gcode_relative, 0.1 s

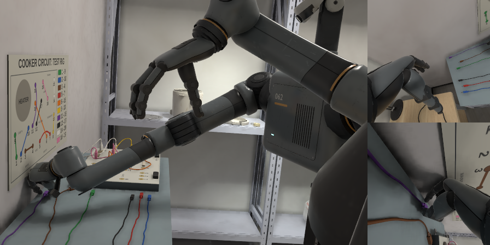R 739 -387 20, -19 -60 -78, 84 -51 18, 7, tips 17 30 124, 25 62 125, 6 44 75, -13 40 66. L 547 184 372, 0 0 -100, -100 0 0, 96, tips 17 13 122, 29 -106 123, 6 -107 125, -18 -107 121. Base. Camera 769 811 468, -37 -91 -17, -93 36 8

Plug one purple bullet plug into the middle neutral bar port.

T1 G91 G1 X0.2 Y-0.1 Z-1.0 A0.0 B0.0 C0.0 S7.1
